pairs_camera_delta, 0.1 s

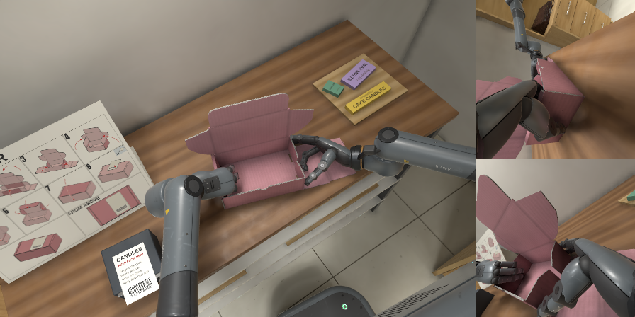R 159 14 915, -85 51 11, -37 -74 56, 96, tips 15 -10 122, 31 127 112, 6 126 120, -12 38 106. L -38 62 916, 4 -8 100, -97 22 6, 10, tips 15 -25 125, 24 -53 122, 6 -50 122, -14 -49 64. Base. Camera 858, -7 -47 -88

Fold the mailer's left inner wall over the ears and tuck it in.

R: position x=+0 y=+1 z=+5 rotation rx=-0.6 ry=+0.5 rz=+0.3 thumb thumb_x=+2 thumb_y=+7 thumb_z=+2 index index_x=+0 index_y=-1 index_z=+1 middle middle_x=+0 middle_y=-5 middle_z=+2 ring ring_x=+0 ring_y=+0 ring_z=+0 | L: position x=+3 y=+7 z=+11 rotation rx=+0.2 ry=+2.1 rz=-0.8 grip=-10 thumb thumb_x=+3 thumb_y=-20 thumb_z=-4 index index_x=+0 index_y=-1 index_z=+1 middle middle_x=+0 middle_y=+0 middle_z=+0 ring ring_x=+0 ring_y=+3 ring_z=-2 | base forward=+0 left=+0 turn_left=+0.0
